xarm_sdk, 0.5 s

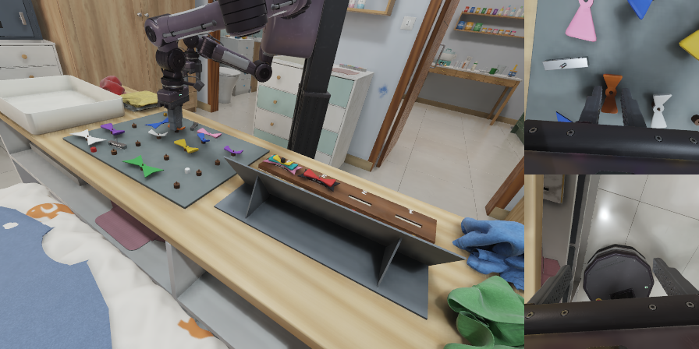R 442 -110 835, 0 0 -100, -26 -96 0, 110. L 413 309 814, -1 0 -100, 29 96 -1, 25. Base. Camera 184 1130 1157, -9 -84 -53, -99 3 12
right.set_servo_cartesian([442.1, -110.1, 835.4, 179.9, 0.1, -15.2])
right.set_gripper_position(850)
left.set_servo_cartesian([413.3, 309.4, 814.4, -179.7, -0.3, 163.0])
left.set_gripper_position(195)
base.move(0.0, 0.0, 0.0)

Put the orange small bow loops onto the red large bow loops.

right.set_servo_cartesian([441.9, -110.0, 835.3, 179.9, 0.1, -15.2])
left.set_servo_cartesian([412.5, 309.1, 809.2, -180.2, -0.1, 162.9])
left.set_gripper_position(134)
base.move(0.0, -0.3, 0.0)
